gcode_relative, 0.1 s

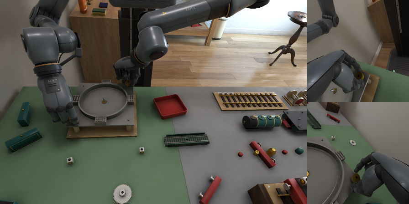R 534 -270 81, 0 1 -100, 97 25 0, 19, tips 17 22 123, 26 71 125, 6 44 74, -13 40 66. L 374 -85 81, 1 0 -100, 64 77 1, 8, tips 15 -28 123, 25 -62 125, 6 -43 65, -13 -41 58. Base. Camera 903 -112 510, -68 18 -71, 17 98 9

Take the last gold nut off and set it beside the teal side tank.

T1 G91 G1 X0.0 Y0.0 Z0.0 A0.0 B0.0 C-6.2 S18.3
T2 G91 G1 X0.6 Y-0.5 Z-0.4 A0.0 B-0.2 C6.5 S0.0
T2 M100 (index) 0.0 0.9 -0.6
T2 M100 (middle) 0.0 -0.5 -1.0
